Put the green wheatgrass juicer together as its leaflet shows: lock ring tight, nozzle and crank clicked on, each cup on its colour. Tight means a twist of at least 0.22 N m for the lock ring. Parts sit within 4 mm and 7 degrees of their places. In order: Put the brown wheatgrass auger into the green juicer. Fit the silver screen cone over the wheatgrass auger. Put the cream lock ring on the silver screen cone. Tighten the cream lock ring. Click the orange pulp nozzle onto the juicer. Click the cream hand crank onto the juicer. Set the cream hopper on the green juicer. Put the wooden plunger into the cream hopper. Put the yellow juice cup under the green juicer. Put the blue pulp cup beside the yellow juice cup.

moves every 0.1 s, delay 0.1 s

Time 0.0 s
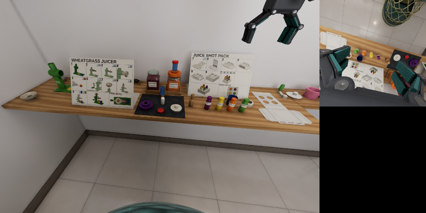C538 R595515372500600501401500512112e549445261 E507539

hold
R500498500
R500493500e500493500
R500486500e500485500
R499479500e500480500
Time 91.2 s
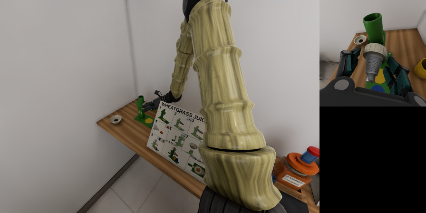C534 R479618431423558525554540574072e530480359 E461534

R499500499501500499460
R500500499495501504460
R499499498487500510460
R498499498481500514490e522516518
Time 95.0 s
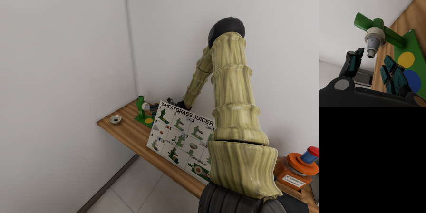C534 R490621422402522495520595525057e556499373 E461534

R511504500514499489500
R515505503513499488500
R516505504513499488500
R516505505514499489500
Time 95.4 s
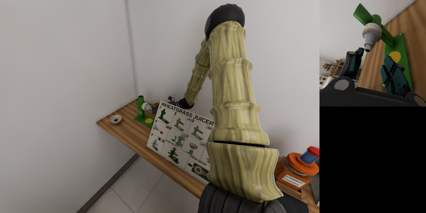C534 R495623423407537500533585542057e552493370 E461534

R516505506514499489500
R516504507514500488500e488488491
R515503507514500489500e487488491
R515503508514499489500e489490492
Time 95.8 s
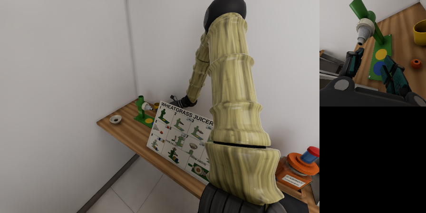C534 R502625426414551508546567559057e548488366 E461534

R515503509513499488500e492491493
R515503511513500488500e492491493
R513502511514500489500e493492493
R513501512514499489500
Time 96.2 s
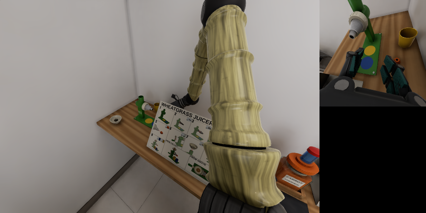C534 R509627430424562519555545571057e545485363 E461534

R513501513514499488500
R513501513514500488500
R513502513514500489500
R509504513512500490500
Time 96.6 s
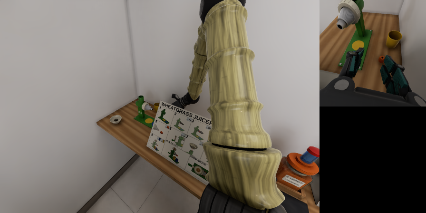C534 R515627436435569533559518578057e543482360 E461534

R504507513510500492500e490503503
R496511512506500495500
R490513510
R492508506
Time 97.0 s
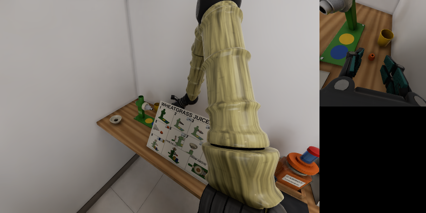C534 R517631442443571543560500580057e540483362 E461534

hold
R499499499
hold
hold
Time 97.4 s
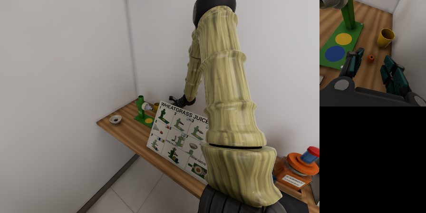C534 R515633443444571543560499580057e539485364 E461534

hold
R499502500
R496504501
R493508504
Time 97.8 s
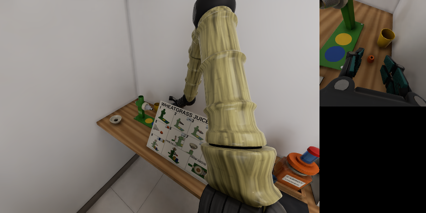C534 R515633443444571543560499580057e539486364 E461534

R490511507
R489514508
R488514507
R490511505
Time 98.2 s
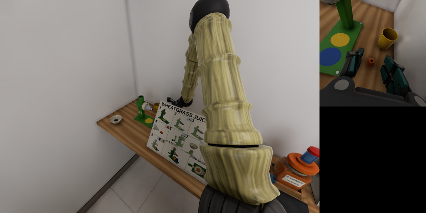C534 R511638446444571543560500580057e538490368 E461534

R494506504
R497503501
R498500500
Re496500500
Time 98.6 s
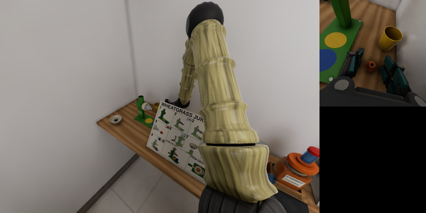C534 R508642448444571543560500580057e536493370 E461534

R500499499500500500460
R500499499500500500460
R500500500500500500460
R500500500500500500464
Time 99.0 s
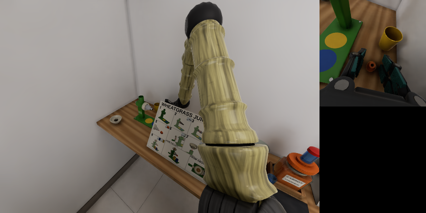C534 R508642448444571543560500580036e535493370 E461534

hold
hold
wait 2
R500495499
R500490499
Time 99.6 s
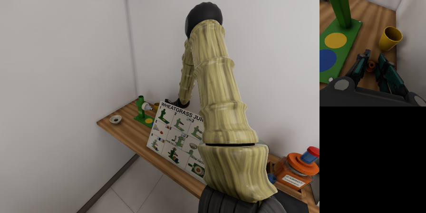C534 R508642448444571543560500580025e535493370 E461534

R499481499501499500500
R499475499502498499500
R498475497503495498500e496484486
R497478496505491497500e495487488
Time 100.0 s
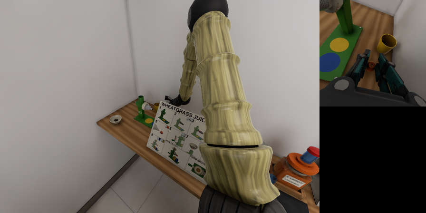C534 R508633448443570543558497581025e536488366 E461534

R496482495508488497500e498489490
R497485494510486496500
R497486493510485496500
R497486493510486496500
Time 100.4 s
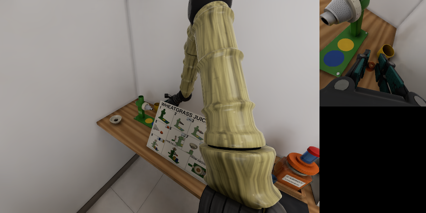C534 R507625446439568541541483590025e535483361 E461534

R496487493510486496500
R496489493510485496500
R497490493510485496500e499495495
R497491493511486496500e499495495
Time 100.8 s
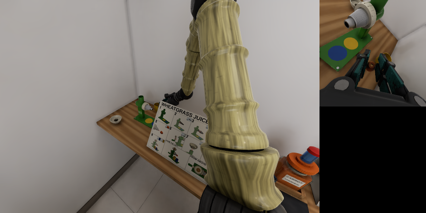C534 R505620443435566537519467592025e536480358 E461534

R496492492511486496500e502496496
R497493492510486497500e503497497
R498493492511486497500
R497494492511485497500
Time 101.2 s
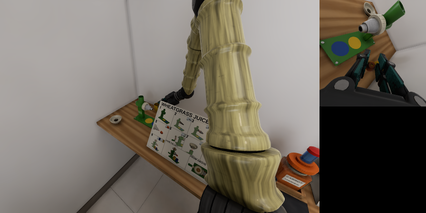C534 R504617439431564534497451587025e536478357 E461534

R497494492511486497500
R497494492511486497500
R497495492511486497500
R497496492512486497500e503498499
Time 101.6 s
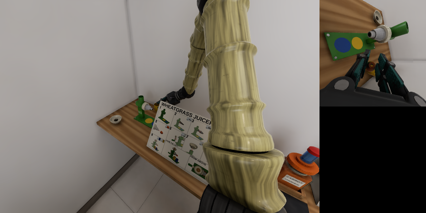C534 R503614436428562529477438575025e539477355 E461534

R498496492512486498500e504498499
R498495491512486498500
R498496491512487498500
R497496491512487498500
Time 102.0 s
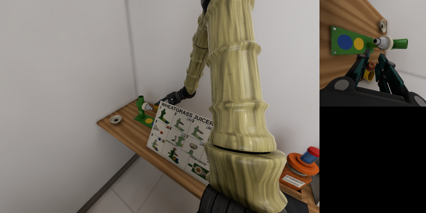C534 R502613432424560525460427555025e541476354 E461534

R497497491512486498500
R498498491512486499500
R498499491512487499500e507501500
R499498491512487499500e505501500
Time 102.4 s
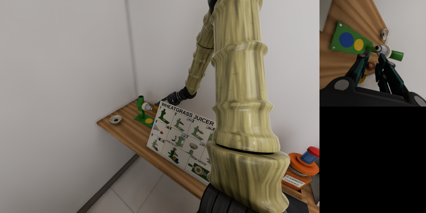C534 R501612428421558520449420531025e546476354 E461534

R498498490512487499500
R498499490512487499500
R499500491513487500500
R499501491513487500500
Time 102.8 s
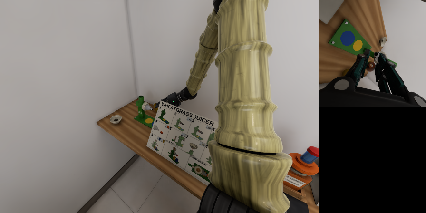C534 R500612425418556515444417504025e549476354 E461534

R498502491512487500500
R498503490513487500500e509504503
R499504491513487501500e510505504
R499505491513487501500e512506504
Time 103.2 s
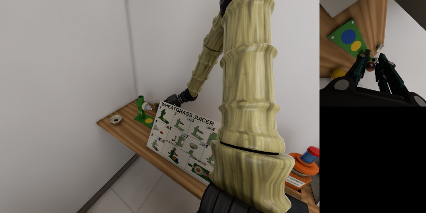C534 R500613420415553509447420473025e556478355 E461534

R500506491513488501500e513507505
R500507491513488501500
R498507493512489501500
R496507496510491501500
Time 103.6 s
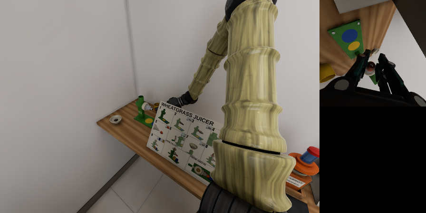C534 R500616417414551504454426451025e561481357 E461534

R492504501506495500500
R490501505502498500500
R492500504
hold
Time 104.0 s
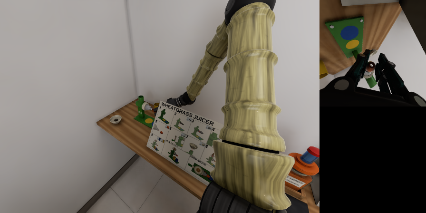C534 R496618418413550502458429443025e562484360 E461534

hold
hold
hold
hold
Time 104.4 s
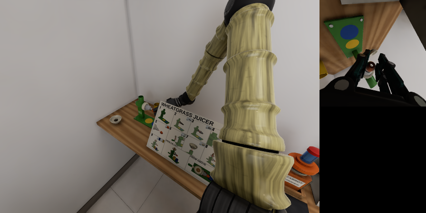C534 R496618418413550502458429443025e562484360 E461534

hold
R499499501501500500500
R498500502
R496500503
R494500504
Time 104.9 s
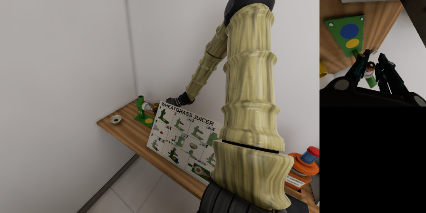C534 R496618418413550502458430442025e562484360 E461534

R494499504e492501502
R494499504
R493499504
R492499504
